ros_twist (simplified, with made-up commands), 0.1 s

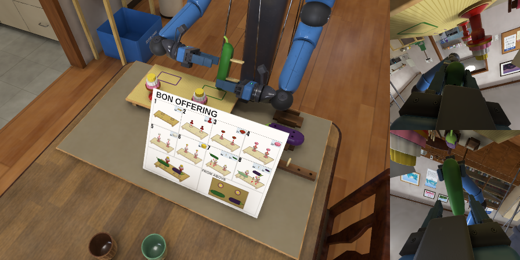R 357 -66 938, 0 100 -1, -86 -1 -51, 64. L 386 -14 882, 0 -100 -1, 87 0 50, 45. Base. Camera 1095 247 1595, -53 -29 -80, -44 90 -3

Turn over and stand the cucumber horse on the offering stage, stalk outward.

right_twist: {linear: {x: 0.000, y: 0.000, z: 0.000}, angular: {x: 0.00, y: 0.00, z: 0.00}}
right_gripper: {position: 0.064}
left_twist: {linear: {x: 0.000, y: 0.000, z: 0.000}, angular: {x: 0.00, y: 0.00, z: 0.00}}
left_gripper: {position: 0.036}
cmd_vel: {linear: {x: 0.000, y: 0.000}, angular: {z: 0.00}}
